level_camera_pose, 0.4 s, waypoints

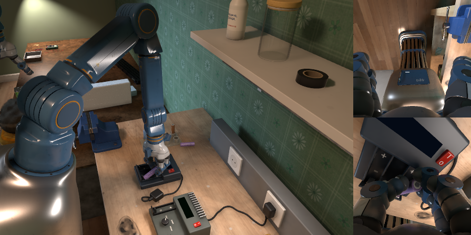R -66 717 777, 2 100 -9, 79 -7 -61, 7, tips 0 -16 115, 16 10 115, -14 17 118. L -604 405 920, 0 100 0, 94 0 35, 115, tips 0 72 116, 15 -71 117, -15 -71 117. Camera 787, 1 54 84, 100 -1 0
R483679444502600491579493439007t500500500i500500500m500500500 L349601480500600500594500535115t500500500i500500500m500500500

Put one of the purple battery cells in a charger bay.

R483680445526597499575479438000t500504498i499500500m501493497
